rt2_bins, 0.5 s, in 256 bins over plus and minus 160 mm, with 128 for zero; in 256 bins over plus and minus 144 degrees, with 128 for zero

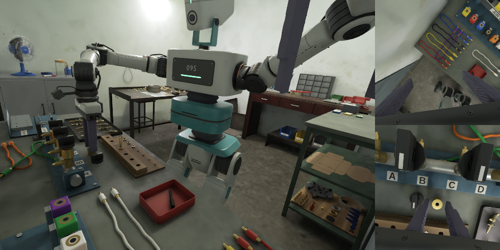R 489 -176 875, 0 0 -100, -22 -98 0, 40. L 464 464 1175, 0 0 -100, 59 -81 0, 128. Base. Camera 811 461 1195, -78 -54 -32, -59 81 8

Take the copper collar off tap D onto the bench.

0 140 85 195 128 128 128 175 128 128 128 128 128 128 0 128 128 128
